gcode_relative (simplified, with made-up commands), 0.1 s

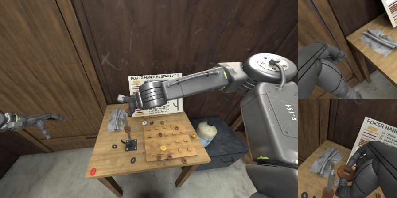R 462 7 303, 5 43 -90, 100 -8 2, 13, tips 14 21 91, 15 55 92, 5 37 56, -8 35 50, -18 34 45. L 521 371 202, -9 -33 -94, -97 26 0, 81, tips 13 10 103, 18 -89 104, 3 -90 105, -11 -90 102, -24 -88 86. Base. Camera 138 -16 621, 76 -16 -62, -21 -98 0

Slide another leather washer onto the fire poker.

T1 G91 G1 X0.1 Y3.5 Z-0.1 A0.1 B0.3 C0.0 S9.2
